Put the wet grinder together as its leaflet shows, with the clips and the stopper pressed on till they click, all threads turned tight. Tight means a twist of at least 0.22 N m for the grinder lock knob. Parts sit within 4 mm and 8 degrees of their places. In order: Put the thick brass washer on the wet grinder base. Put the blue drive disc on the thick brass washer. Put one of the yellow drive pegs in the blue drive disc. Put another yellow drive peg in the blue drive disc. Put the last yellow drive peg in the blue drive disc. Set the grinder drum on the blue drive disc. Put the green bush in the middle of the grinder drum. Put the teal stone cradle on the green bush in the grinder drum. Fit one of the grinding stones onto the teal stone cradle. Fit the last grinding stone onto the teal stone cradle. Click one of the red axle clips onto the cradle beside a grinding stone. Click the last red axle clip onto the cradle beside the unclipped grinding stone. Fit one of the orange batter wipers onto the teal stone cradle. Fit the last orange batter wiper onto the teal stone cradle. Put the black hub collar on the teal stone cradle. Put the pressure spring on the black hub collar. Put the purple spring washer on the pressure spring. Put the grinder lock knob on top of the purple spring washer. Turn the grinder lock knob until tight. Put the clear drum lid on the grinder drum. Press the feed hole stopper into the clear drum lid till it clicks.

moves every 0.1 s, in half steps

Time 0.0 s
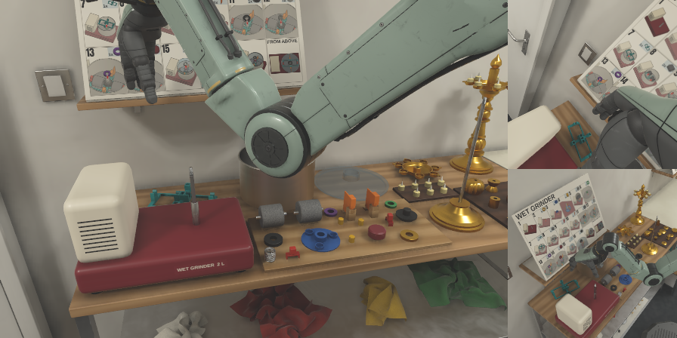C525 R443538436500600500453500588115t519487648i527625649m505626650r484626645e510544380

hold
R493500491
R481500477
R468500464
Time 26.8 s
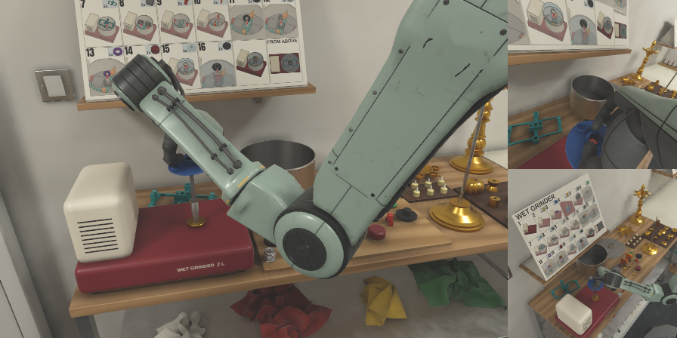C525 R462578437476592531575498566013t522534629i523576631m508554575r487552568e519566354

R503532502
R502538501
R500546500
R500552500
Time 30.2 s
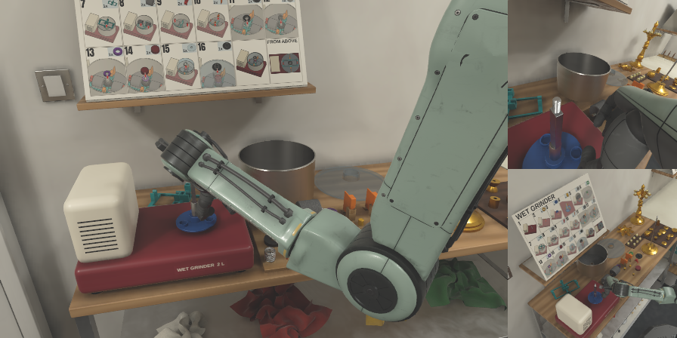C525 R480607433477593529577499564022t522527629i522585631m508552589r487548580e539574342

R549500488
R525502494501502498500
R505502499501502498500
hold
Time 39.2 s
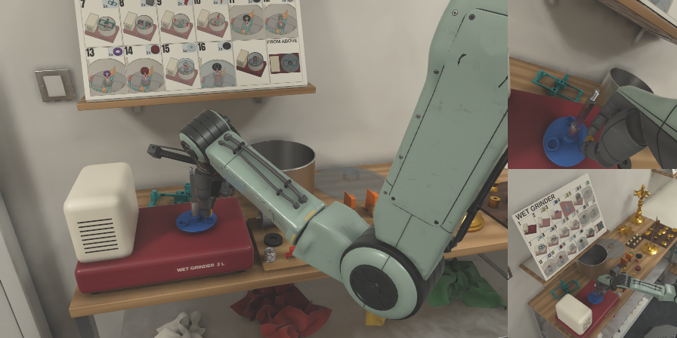C525 R471605433484598507523497597001t520543648i522571650m508554578r487551569e539573343

R500500500
hold
R500502500
R501508498
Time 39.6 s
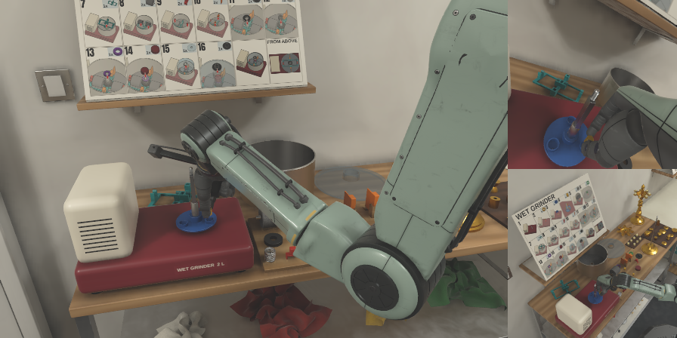C525 R471605433483598506523498597001t520543648i522571650m508554578r487551569e539573343

R500514496
R499516497
R500514500
R500508500
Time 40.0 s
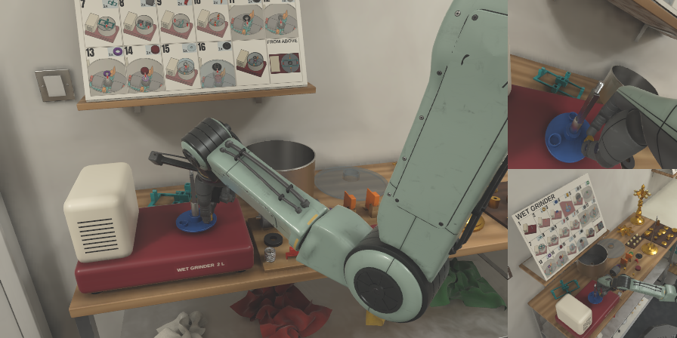C525 R471608433483598506523498597001t520543648i522571650m508554578r487551569e540574343

hold
hold
Rt500504499i500495499
Rt500501500i500498500
Rt500499500i500501500
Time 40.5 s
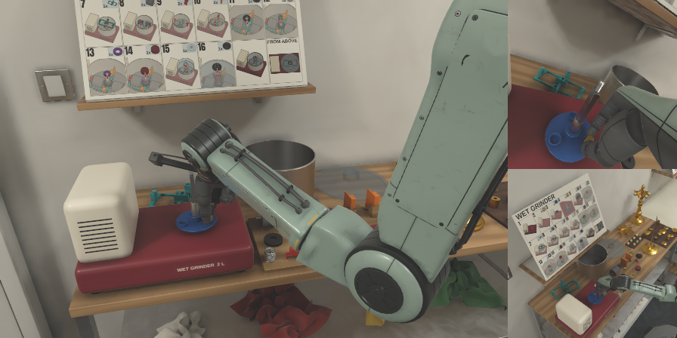C525 R471609433483598506523498597001t519542649i521571650m508554578r487551569e540574342

hold
Rt500499500
Ri500501500
Rt500497500i499503500
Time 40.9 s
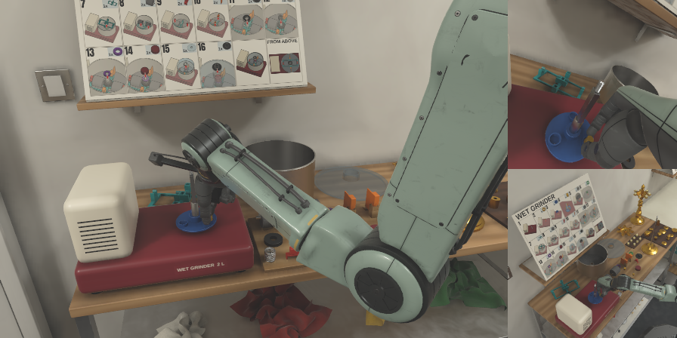C525 R471608433483598506523498597003t519541649i521573650m508554578r487551569e540574342

hold
Rt501497500i500502500m500500502r500499503
Rt500498500m500499506r500499506
R500496500m500500505r500499507
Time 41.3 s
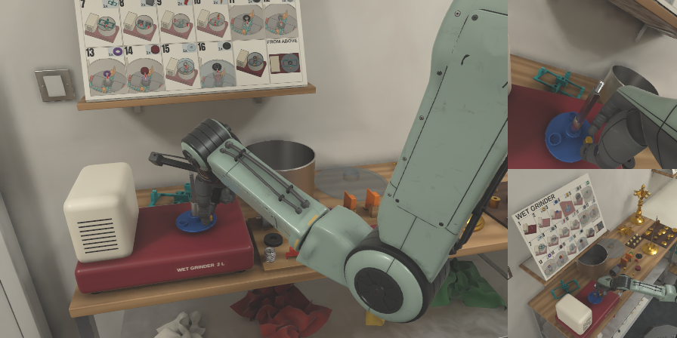C525 R471608433483598506523498597008t520537649i521575650m508553580r487550572e540574342

R502480501m500499507r500499506
R504464500500498500500m500499506r500499505
R521472501500494500500i499500500
R544492501498490499500t500499500i499501500m500500503
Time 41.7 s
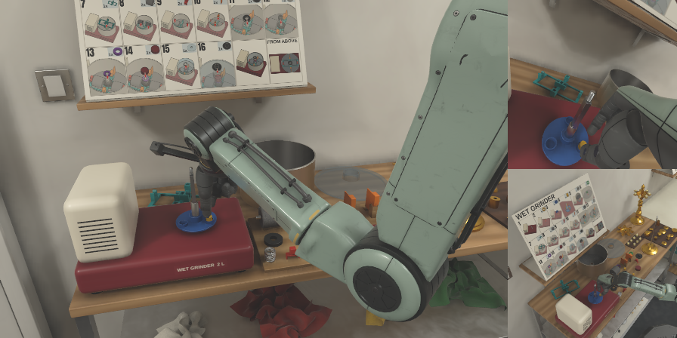C525 R473603433483598506521498598008t519537649i521575650m508552588r487549579e541574342

R569508502497486501500
R587518503497482501500
R596522504497480501500
R596524504498480499500
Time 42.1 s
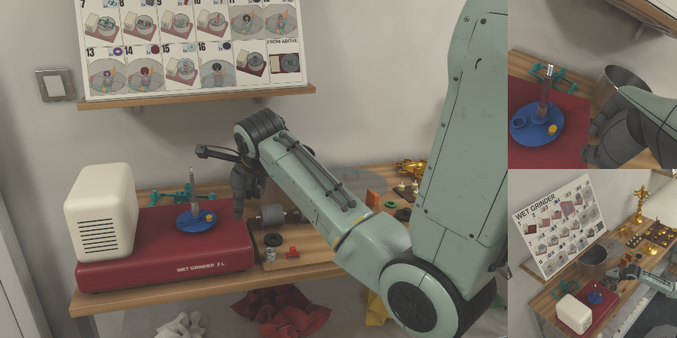C525 R491606434482598501508500600009t519536649i521576650m508552589r487549579e550575334

R596524504498480499500
R596524504498480499500
R594522503498480499500
R591522503498480499500
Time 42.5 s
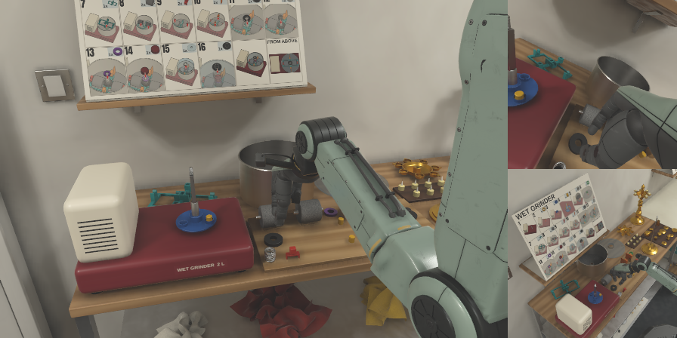C525 R512611434482598497492502600009t519536649i521576650m508552589r487549579e554575326

R591522503498480499500
R591522503499480497500
R591522503499480497500
R593522504498480499500
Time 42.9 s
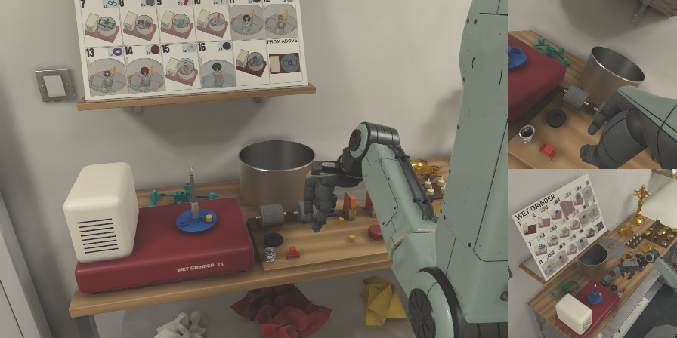C525 R533616435483598493476503597009t519536649i521576650m508552589r487549579e553575326

R593522504497480498500
R591522503498480496500
R575518503499484497500
R555512502499488497500
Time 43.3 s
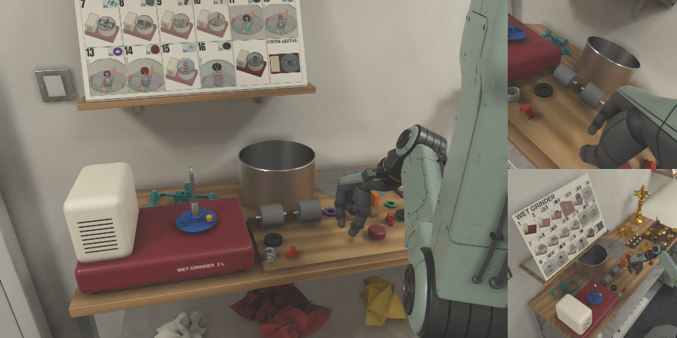C525 R552621435485598490462503593009t519536649i521576650m508552589r487549579e554575333

R528506500
R507502500498498499500
R500500500
hold
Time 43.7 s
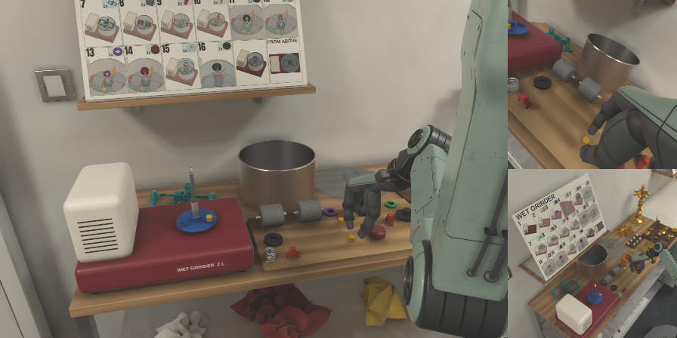C525 R556622435485598489460504591009t519536649i521576650m508552589r487549579e554575335

hold
R496512507
R491526515
R491532515
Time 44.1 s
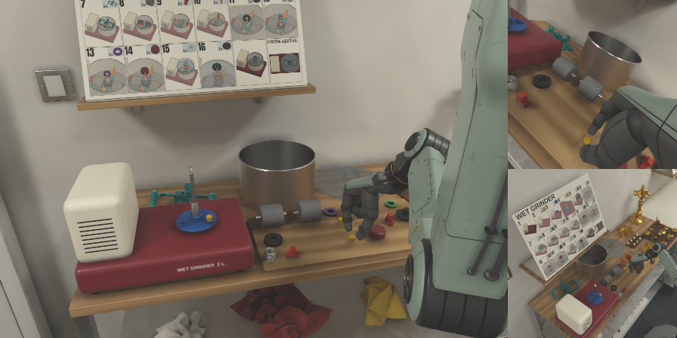C525 R555625437486598489460505591009t519536649i521576650m508552589r487549579e555575336

R496528507
R500518500501500498500
hold
hold
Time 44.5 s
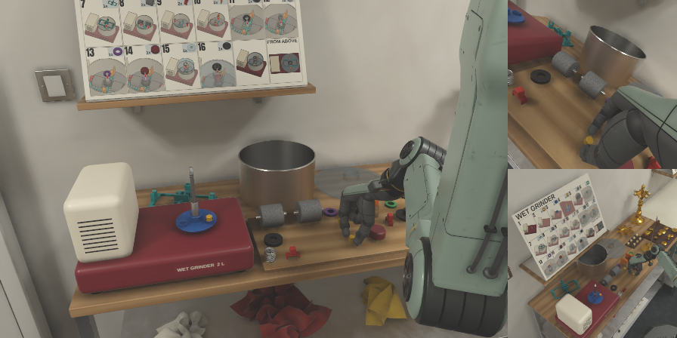C525 R555629438486598489460505591009t519536649i521576650m508552589r487549579e555575336

Rt500501500i500499500
Rt500505500i500495500
Ri501495500
R500500500t500505500i501494500
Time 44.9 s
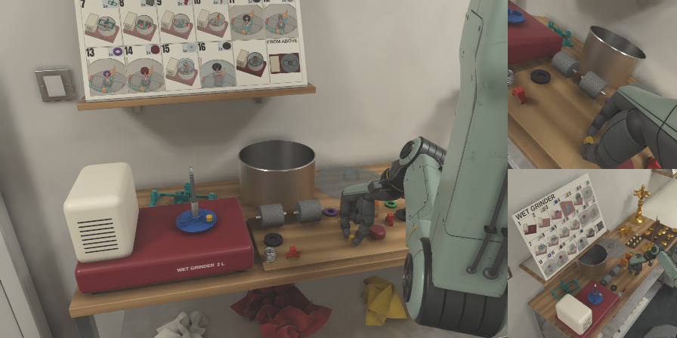C525 R555629438486598489460505591004t519540649i521573650m508552589r487549579e555575336

Rt500505500i501494500
Rt500501500i500499500
Rt501504498i501496498m500500499r500500499
Rt501506497i501494497m500499496r500500496
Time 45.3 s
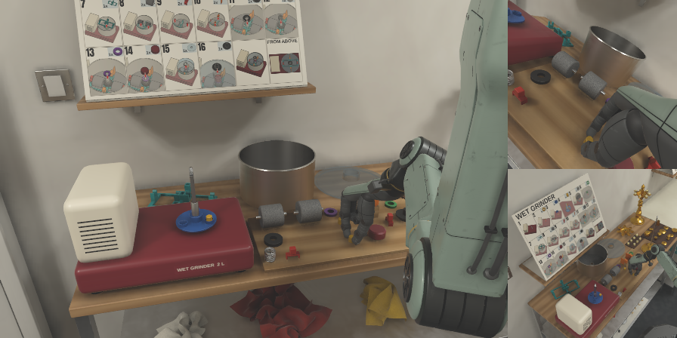C525 R555629438486598489460505591001t519541649i522571651m508552589r487549579e555575336

Rt501506498
R495484501500498500500t501507499i501493499m500500496r500500496
R486466501500496500500m500500496r500500497
R460462501497490501500i501493498m500500496r500500497
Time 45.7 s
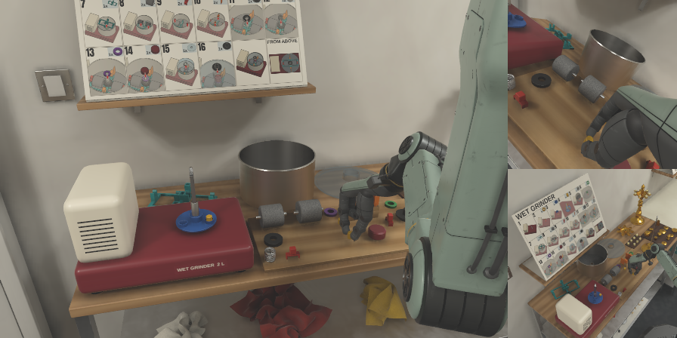C525 R553625438487598489458505591000t520542649i522570651m508552584r487549574e555575337

R431470503496484500500m500500496r500501497
R413474506496480500500
R404474508497478501500m500501497r500501498
R402472509499476502500
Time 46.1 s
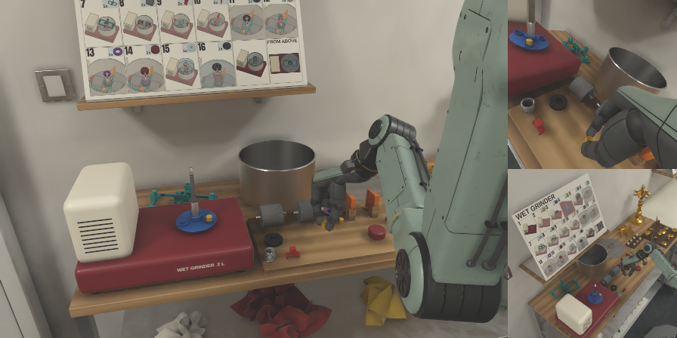C525 R535619439489598484446507584000t520542649i522570650m508552580r487550571e554575341

R403474507499476502500m500501498r500501498
R403472510501478503500
R402472511502478504500
R401472510502478504500
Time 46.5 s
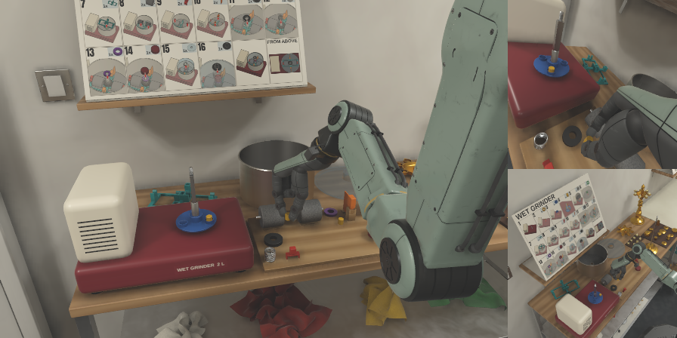C525 R514613441492598483432507573001t520542649i522570650m508553578r487551569e551574348

R401474510501478503500
R401476510501478503500
R401476510502478504500
R402480509502478504500
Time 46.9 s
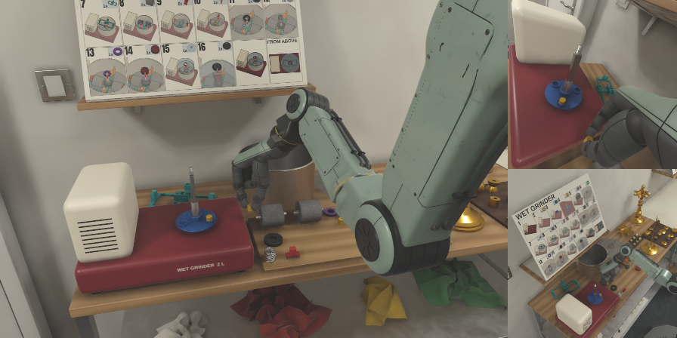C525 R492607443494598483420506560001t520542649i522570650m508553578r487551569e545571358

R400482508501478503500
R400488508501478503500
R403494507502478501500
R418498505502482501500
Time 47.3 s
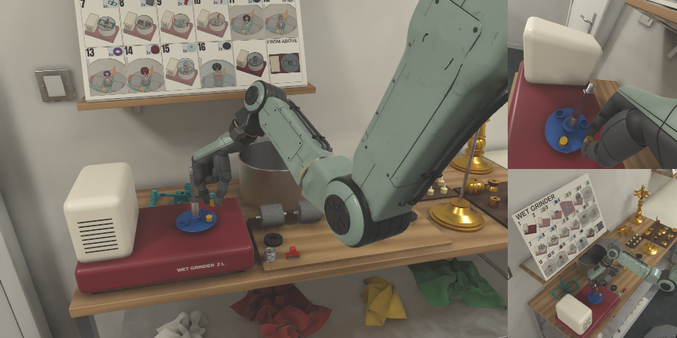C525 R469605444497598482411505545001t520542649i522570650m508553578r487551569e536566369

R441500502500486500500
R469500500
R492500502501498503500
R500500500
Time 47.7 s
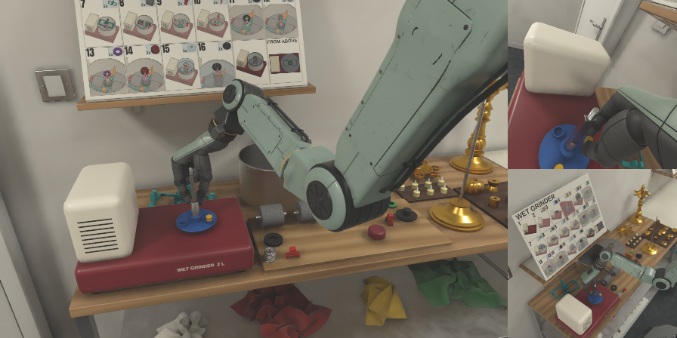C525 R461605445498598482408505539001t520542649i522570650m508553578r487551569e531563373

hold
hold
R500506500500502500500
R502514501500504500500
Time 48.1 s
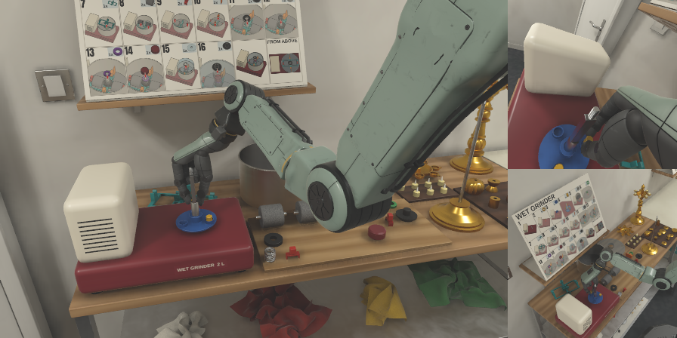C525 R461605445497598482408505540001t520542649i522570650m508553578r487551569e531564372

R503518499
R501516498
R500510500
hold
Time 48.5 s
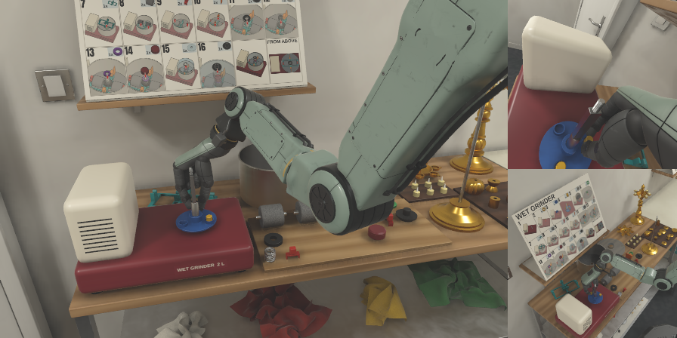C525 R461608445497598482409505541001t520542649i522570650m508553578r487551569e532564372

hold
hold
Rt500504499i500496499
Rt500501500i500499500
Rt500499500i500501500
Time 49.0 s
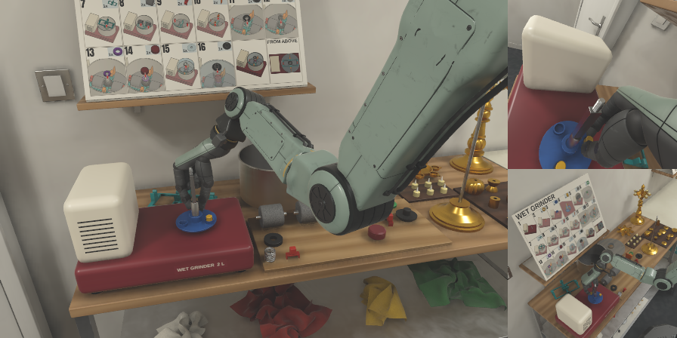C525 R461608445497598482409505541001t519541649i521571650m508553578r487551569e532564372

hold
Rt500499500i500501500
Rt500499500i500501500
Rt500496500i499504500
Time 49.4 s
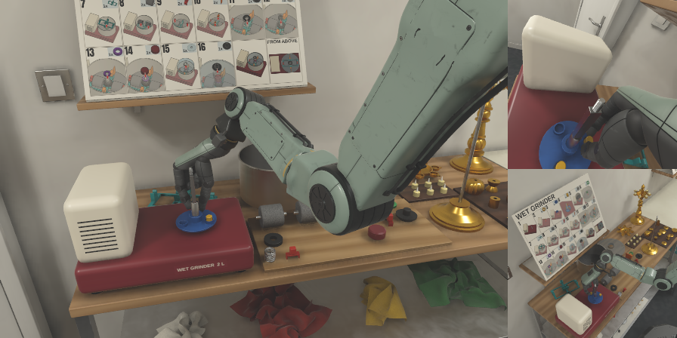C525 R461609445497598482409505541004t519540649i522572651m508553578r487551569e532564372

hold
Rm500500502r500499503
Rm500499506r500499506
Rm500499505r500499507
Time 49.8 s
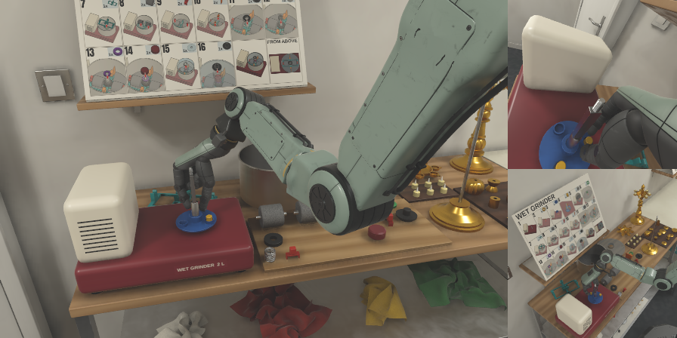C525 R461609445497598482409505541009t519536649i521576650m509553580r487550572e532564372

Rr500499506
R500492500m499500503r500499504
R503470499r500499503
R516458500499500502500m500500503
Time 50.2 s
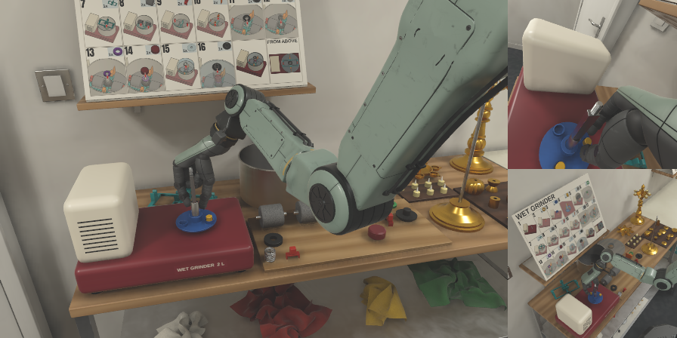C525 R462606445497598482409505541008t519536649i521576651m508552585r487548579e532564372

R545464503498498503500m500500503
R573476506499496502500
R594484507504496500500m500500503
R603492508510494499500
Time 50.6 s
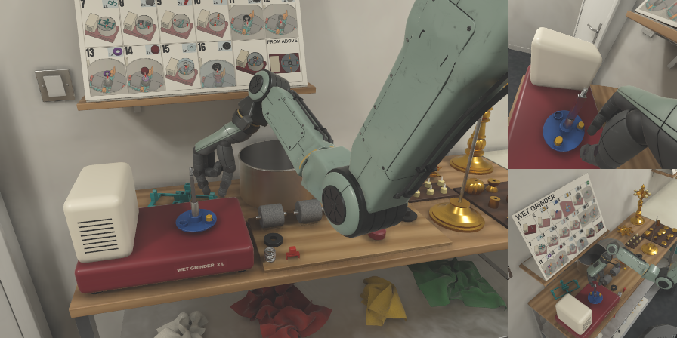C525 R476599446496599484408502539008t519536649i521576651m508552588r487548579e538566371

R606498505516494496500
R606502505520494493500
R606506505523494493500
R608506506526494492500
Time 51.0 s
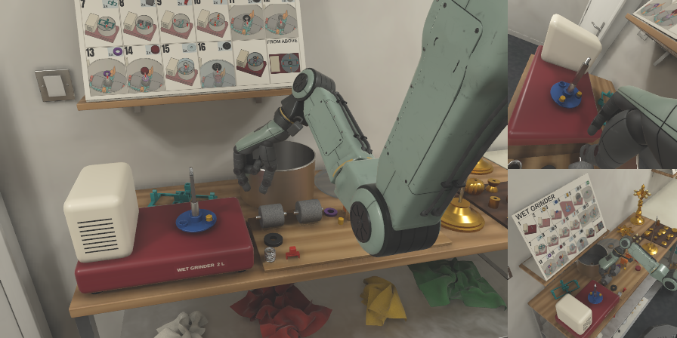C525 R500600448499600499406499535008t519536649i521576650m508552589r487548579e547570363

R608508506526494492500
R605514507527496493500
R605520507527496493500
R603528508528496491500
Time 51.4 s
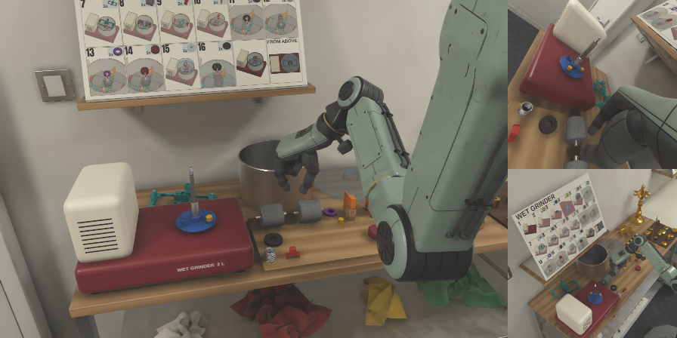C525 R524602450503598520405496531008t519536649i521576650m508552589r487548579e553573353

R598540512527496493500
R592552513526496495500
R584564515525498494500
R569568513522498494500
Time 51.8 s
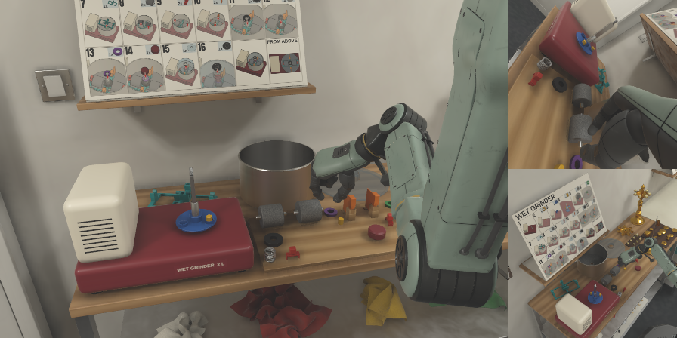C525 R545613454505592539404494527008t519536649i521576650m508552589r487548579e556574345

R548558510516498496500
R528542508509500496500
R511520504504500498500
hold
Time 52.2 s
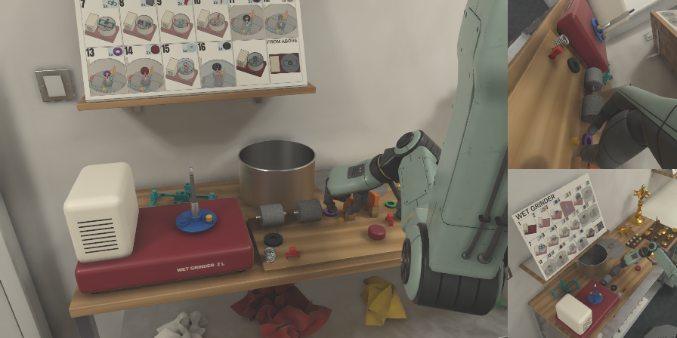C525 R552622456506588547404493526008t519536649i521576650m508552589r487548579e557574343

hold
hold
hold
R498516499
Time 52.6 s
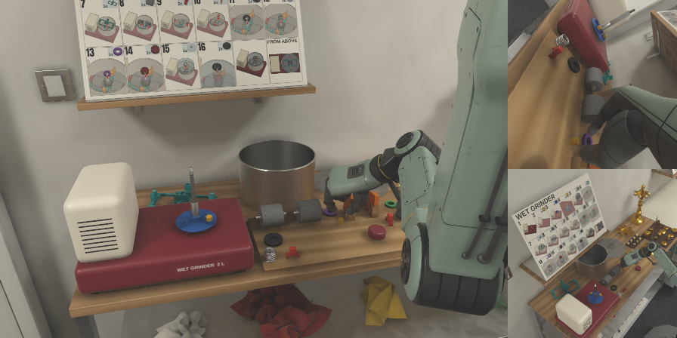C525 R552622456506588547404493526008t519536649i521576650m508552589r487548579e556574343

R498532499
R498534499
R498526499
R500514500
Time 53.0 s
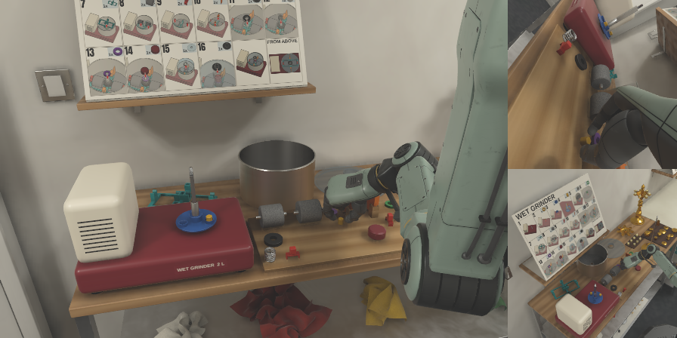C525 R552629456507588546404493526008t519536649i521576650m508552589r487548579e556574343

hold
hold
Rt501503500i501497500
Rt501506500i501494500
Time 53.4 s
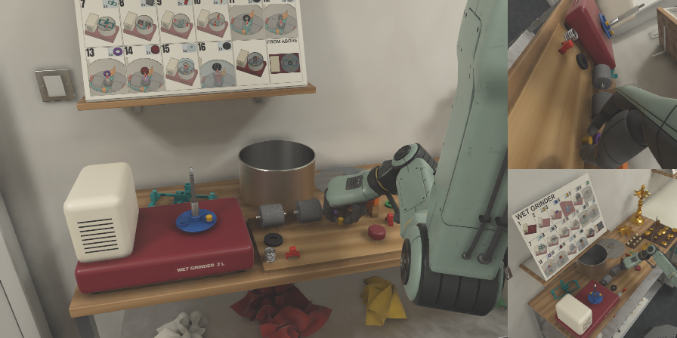C525 R552629456507588547404494526007t519537649i521575651m508552589r487548579e556574343

Ri501494500
Rt500506500i500494500
Rt500502499i500497499
Rt501505498i501494498m500500499r500500499
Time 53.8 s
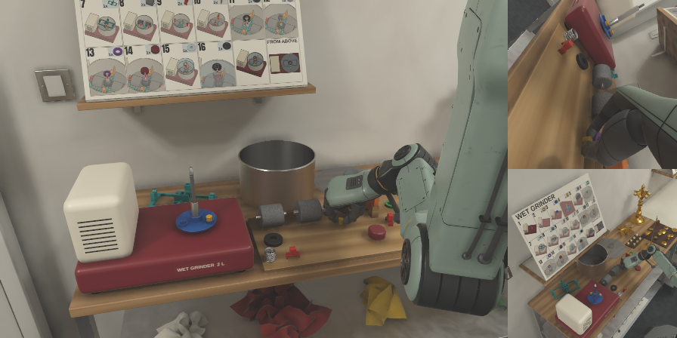C525 R552629456507588547404493526001t519541649i521570651m508552589r487548579e556574343

R498496499m500500496r500500497
R493478496502502501500i500496499r500500496
R486458489503504502500m500500496
R464450471507510504500m500500497r500501497
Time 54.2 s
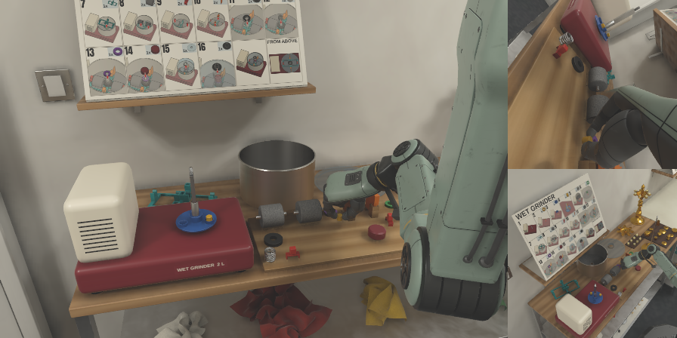C525 R550624455507588547404492527001t519541649i521570651m508552585r487548576e556575341

R441450455509516505500t501504499
R424454448510516503500
R416458450510514503500i501495498m500500498r500501499
R413468455507510504500t501505499r500501498
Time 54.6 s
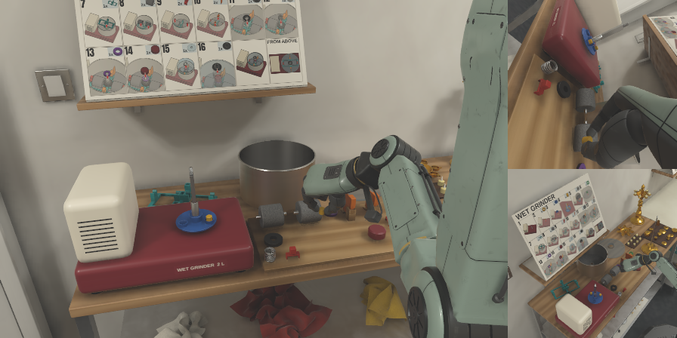C525 R535614445510585552408488538001t519541649i521570650m508552583r487549574e552575322

R412476459503506502500t501506498i501494498m500501497
R411480465t501507498m500501497r500500498
R412484468499500502500r500501498
R410486467497500501500m500500498
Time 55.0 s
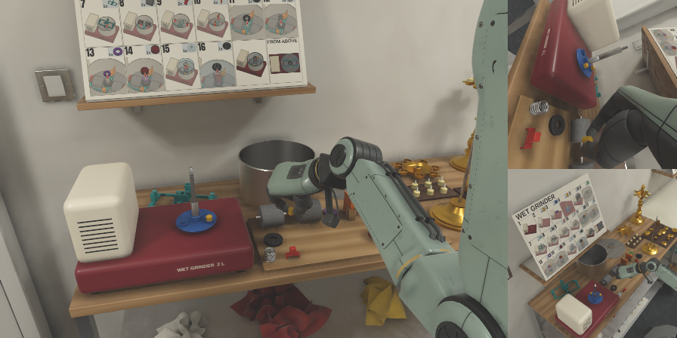C525 R515609437512584552410487541001t519541648i522570650m508553579r487550571e557574315

R406488467t501506499r500501498
R405488469497498501500r500500499
R406490470496498500500
R405488469
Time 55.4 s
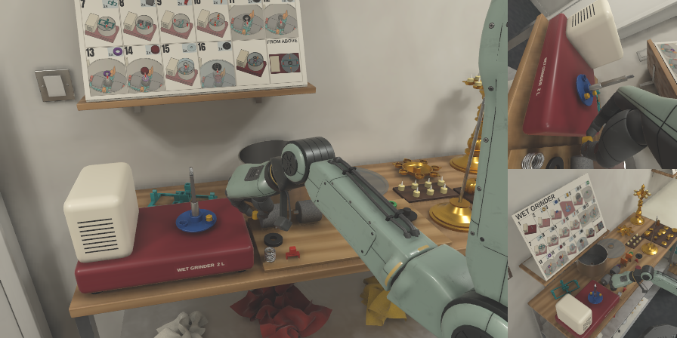C525 R494606429513585551410489541001t519541649i522570650m508553578r487551569e560574319

R403488468496498500500
R402488469
R401488471496500500500
R406494486495500501500
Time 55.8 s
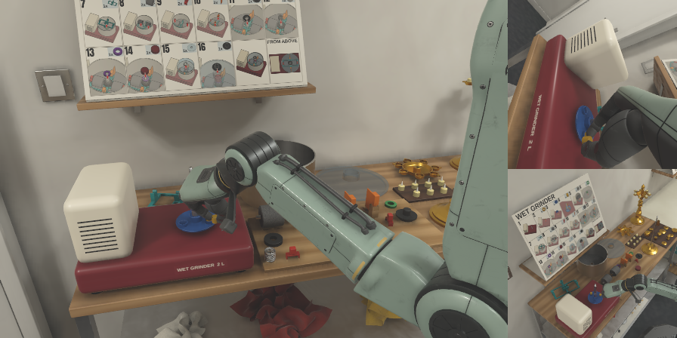C525 R472604422514586549409491541001t519541649i522570650m508553578r487551569e555575329

R416500515493498500500
R435506535
R456508542496498500500
R478506533
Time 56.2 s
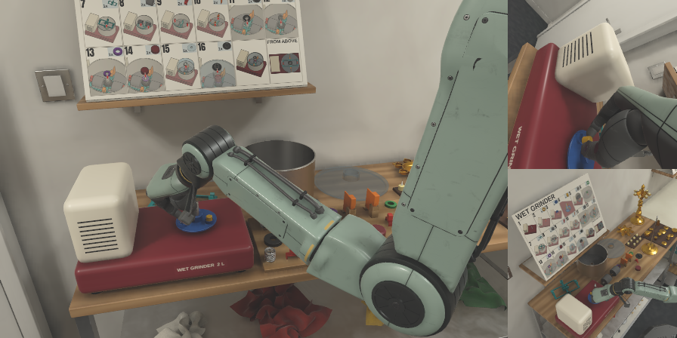C525 R457605428514588545409494541001t519541649i522570650m508553578r487551569e543574339

R495502516499498502500
R501500503
Rt500504499i500496499m500500501r500499501
Rm500500502r500499502
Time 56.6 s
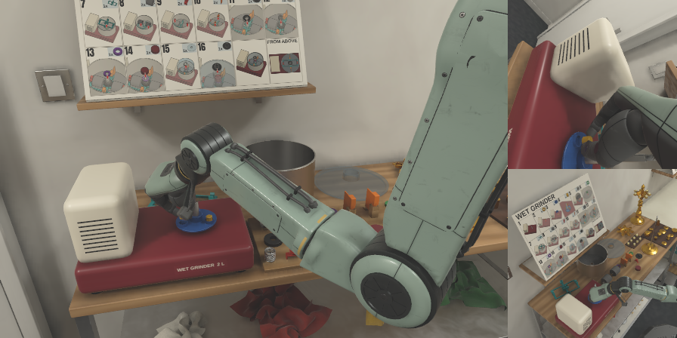C525 R456605430513588545409493540001t519541649i521570650m508553579r487551570e541574341

R500504500m500500503r500499502
R498512499498500499500r500500502
R499516497497500498500
R499516497
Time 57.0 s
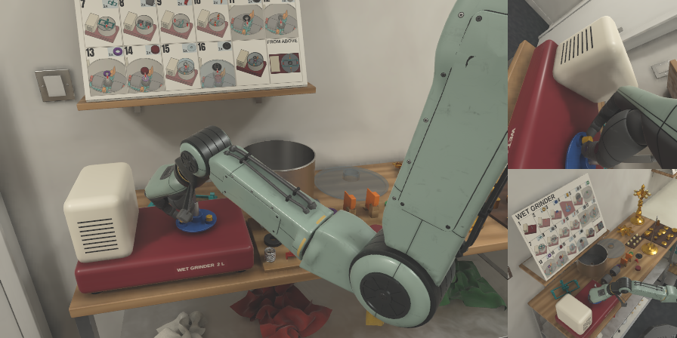C525 R456607429514589544409494540001t519541649i521570650m508553581r487550572e541574341

R498512499
hold
R500500500
hold
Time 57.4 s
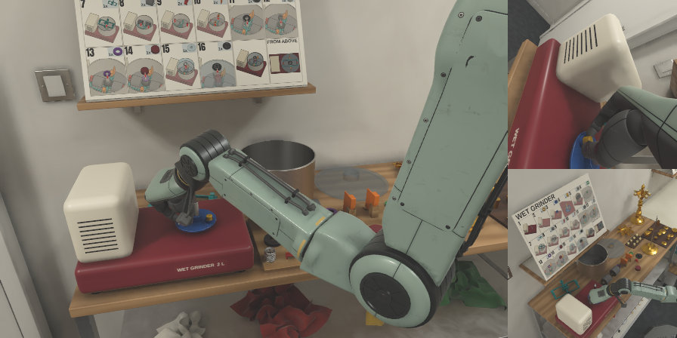C525 R456609429514589544409495540001t519541649i521570650m508553581r487550572e541574341

hold
hold
Rt500502499i500498499
Rt501500500i500499500
